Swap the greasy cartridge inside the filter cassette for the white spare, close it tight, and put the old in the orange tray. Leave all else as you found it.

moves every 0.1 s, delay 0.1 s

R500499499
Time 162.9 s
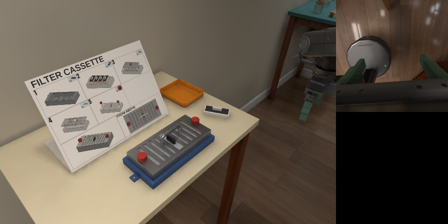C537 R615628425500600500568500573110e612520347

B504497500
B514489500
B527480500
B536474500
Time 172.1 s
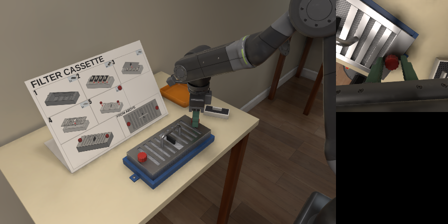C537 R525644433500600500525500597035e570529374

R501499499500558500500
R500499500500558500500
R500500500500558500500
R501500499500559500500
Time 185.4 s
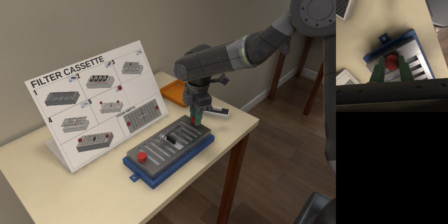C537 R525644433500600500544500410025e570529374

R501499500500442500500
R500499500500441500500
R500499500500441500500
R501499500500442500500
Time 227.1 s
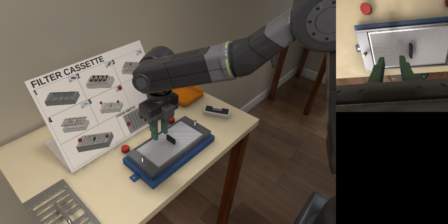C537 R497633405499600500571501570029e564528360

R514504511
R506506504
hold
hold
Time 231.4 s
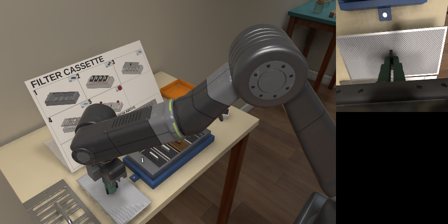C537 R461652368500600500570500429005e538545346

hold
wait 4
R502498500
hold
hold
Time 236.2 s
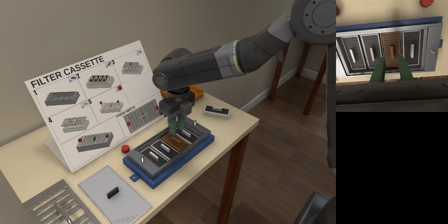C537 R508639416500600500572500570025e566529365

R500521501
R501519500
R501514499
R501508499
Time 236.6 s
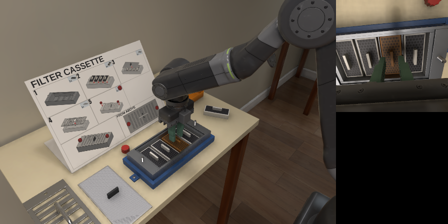C537 R508648416500600500572500570025e562532368

R501503500
R501501500500500500478
hold
hold
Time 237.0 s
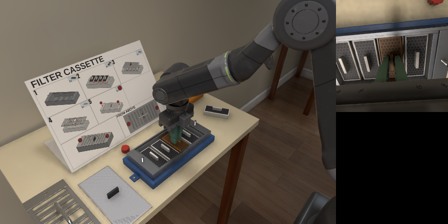C537 R508650416500600500572500570005e560532368

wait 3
R501490499
R501480499
R501474500
R501473502
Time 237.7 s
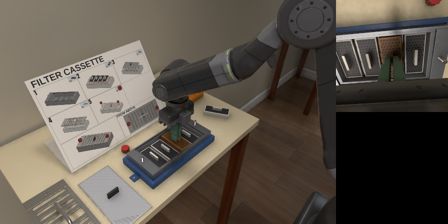C537 R508648416500600500572500570005e562531367

R502472510
R503474522
R505482540500499500500
R507491554
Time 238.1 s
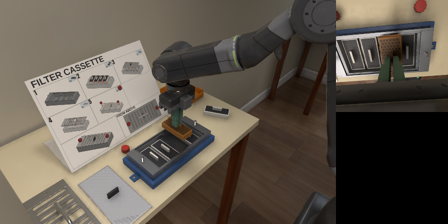C537 R508635421500600500572500570005e567529367

R508498560
R508501561
R508502560501499500500
R507503560
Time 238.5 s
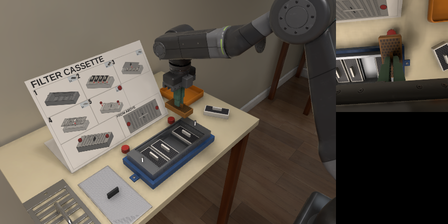C537 R511633443500600499571501571005e563536381

R507504560
R507504561
R507504560
R507504556501499500500
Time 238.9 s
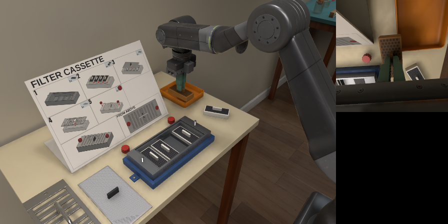C537 R514635474500600499570500571005e560549398

R506506545
R504507532
R502508517
R501507505
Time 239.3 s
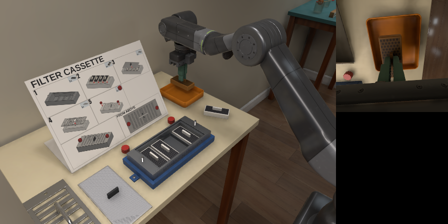C537 R516638495500600500570500572005e557565413

R501503499
R500500499
hold
hold
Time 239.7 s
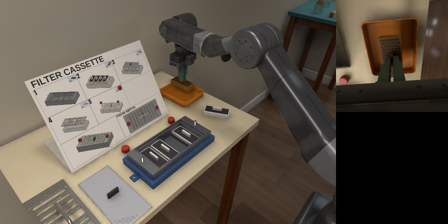C537 R517640496500600500570500572005e557566414

hold
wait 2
R501509498
R501519498
R500523499
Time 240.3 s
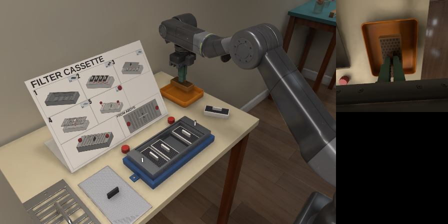C537 R517641496500600500570500572005e557567414

R500521499
R500514499
R501507499
R501503499
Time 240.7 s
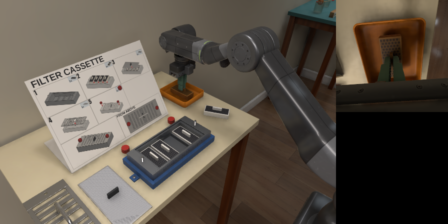C537 R517651496500600500570500572005e556569415

R500502499500500500521
hold
hold
hold
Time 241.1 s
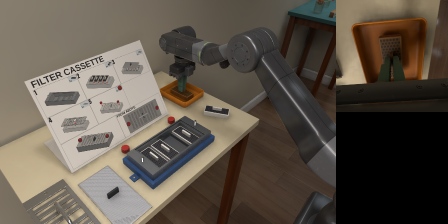C537 R517652496500600500570500572005e556570415

hold
hold
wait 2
R502487498
R505476495500498500500
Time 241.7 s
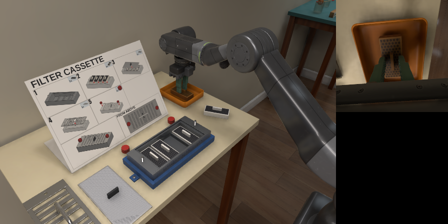C537 R517652496500600500570500572026e556570415

R518475482500493500500
R531481468500488500500
R540486460500484501500
R542491456500483500500
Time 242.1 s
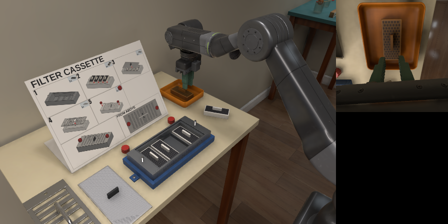C537 R524643489500600500562500579026e562556409

R543493456500483499500
R541494459499484499500
R534496466499487500500
R525500475500490500500
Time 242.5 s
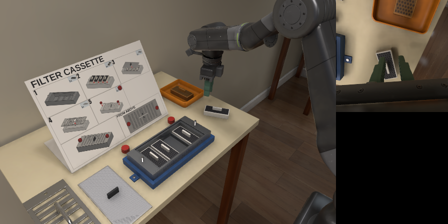C537 R540640472500600500542500591026e575538395

R514504485500494499500
R505506494
hold
R500501499
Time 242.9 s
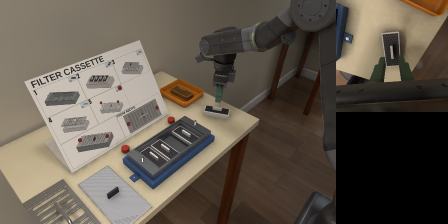C537 R550641463500600500530500595026e578533390

hold
hold
R501509499500500500497
R501518499500500500496
R500521500
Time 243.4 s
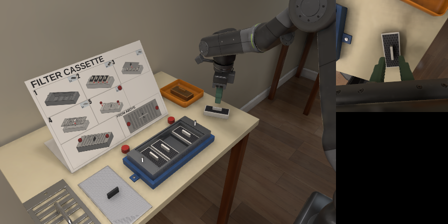C537 R550643463500600500530500595026e578534391

R500518500
R500513499
R501508499
R501504499
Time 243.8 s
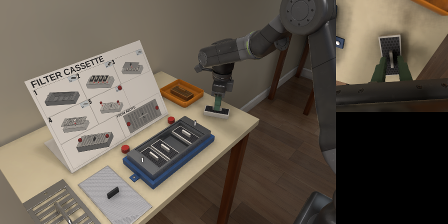C537 R549652463500600500530500595022e576537394

R500502499500500500478
hold
hold
hold
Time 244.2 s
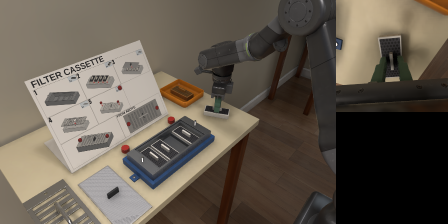C537 R549653463501600500530500595015e575538395

hold
hold
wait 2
R500488498
R497477495500501501500
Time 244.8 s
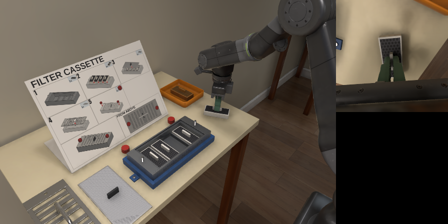C537 R549653463501600500530500595005e575538395

R487472483500504501500
R476472471500508500500
R469474464500510499500
R466476461500511500500
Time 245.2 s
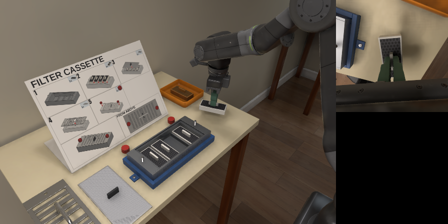C537 R542641455500600500539500592005e576532387

R465479459500512500500
R464483458500513500500
R463490457499513501500
R463498456499512501500
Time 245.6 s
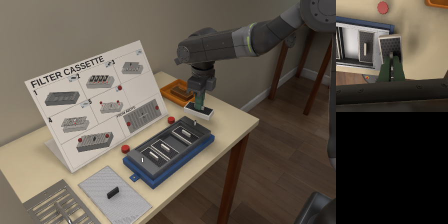C537 R526633437501600501555499583005e574528374

R464503458500512500500
R467507461500512500500
R476512471499508501500
R486515482499505501500
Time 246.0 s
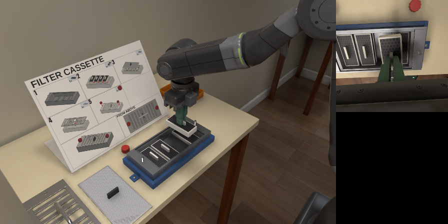C537 R510635419501600500569499572005e569527366

R494513492
R499508498
R501503500
hold
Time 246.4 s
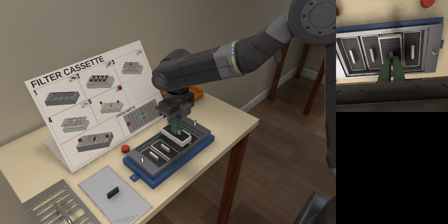C537 R507640416500600500572500570005e565529366

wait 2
R501501500
R501502500
R501503499
R502504499
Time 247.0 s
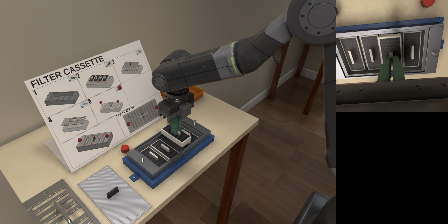C537 R508641416500600500571500570005e565529366

R501505500
R501505500
R501505499
R501504499
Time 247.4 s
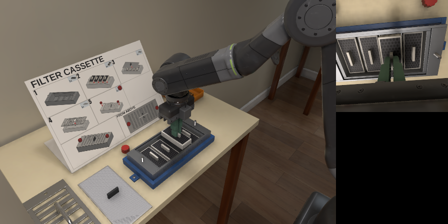C537 R508643416500600500571500570005e564530367

R501504500
R501504500
R501505500
R501505499
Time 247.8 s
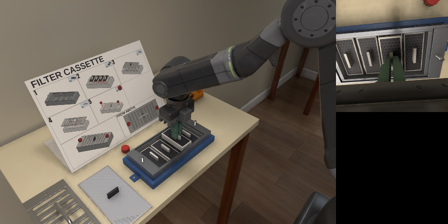C537 R508645416500600500571500570005e563531367

R501505499
R501504500
R501504500
R501505500
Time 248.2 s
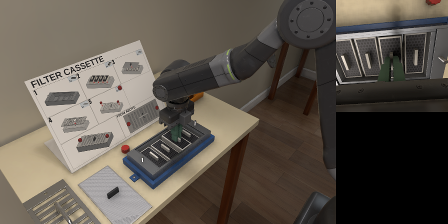C537 R508648416500600500571500570005e562532368

R500505499
R500504499
R501502500
hold
